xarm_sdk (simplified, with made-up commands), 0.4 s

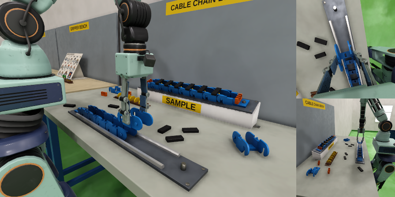R 242 -259 100, 1 0 -100, -100 0 -1, 57. Base. Camera -78 -625 282, 69 67 -26, 70 -71 2
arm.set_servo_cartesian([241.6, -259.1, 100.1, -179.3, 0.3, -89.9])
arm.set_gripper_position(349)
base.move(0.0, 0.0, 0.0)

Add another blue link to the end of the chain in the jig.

arm.set_servo_cartesian([234.9, -259.8, 85.5, -179.8, 0.2, -89.9])
arm.set_gripper_position(293)
base.move(0.0, 0.2, 0.0)
